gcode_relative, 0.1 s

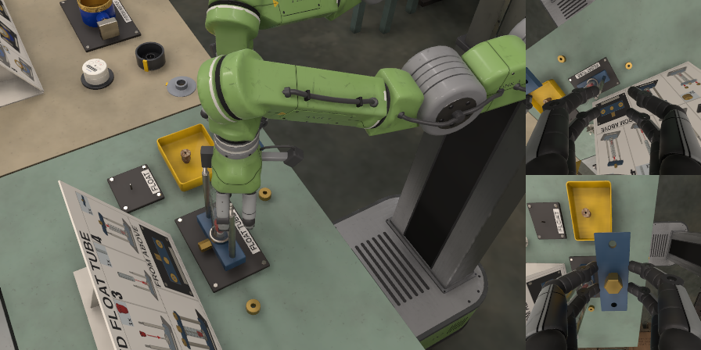R 503 -106 187, -1 0 -100, -100 0 1, 38, tips 19 -27 147, 18 27 146, -18 27 147, -18 -27 146. L 600 88 242, 0 0 -100, 49 87 0, 39, tips 19 28 146, 18 -28 147, -18 -28 147, -18 28 147. Base. Camera 819 531 962, -31 -53 -79, -88 48 2

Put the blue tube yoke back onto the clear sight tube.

T1 G91 G1 X13.1 Y14.7 Z9.3 A0.0 B0.0 C0.0 S23.4
T2 G91 G1 X0.7 Y15.1 Z-14.7 A0.0 B-0.1 C10.0 S39.5
